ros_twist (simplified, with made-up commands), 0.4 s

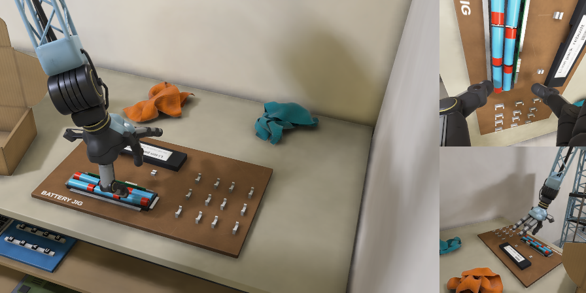R 535 -140 88, 27 -22 -94, 96 -6 29, 65, tips 0 -45 176, 30 123 159, 0 43 178, -30 123 158. Camera -275 -498 839, 78 14 -61, 21 -98 4

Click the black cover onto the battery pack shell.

twist: {linear: {x: 0.179, y: 0.032, z: 0.005}, angular: {x: 0.25, y: 0.27, z: -0.06}}
gripper: {position: 0.071}
thumb: {thumb_x: 0.000, thumb_y: 0.000, thumb_z: 0.000}
index: {index_x: 0.000, index_y: 0.000, index_z: 0.000}
middle: {middle_x: 0.000, middle_y: 0.000, middle_z: 0.000}
ring: {ring_x: 0.000, ring_y: 0.003, ring_z: 0.000}
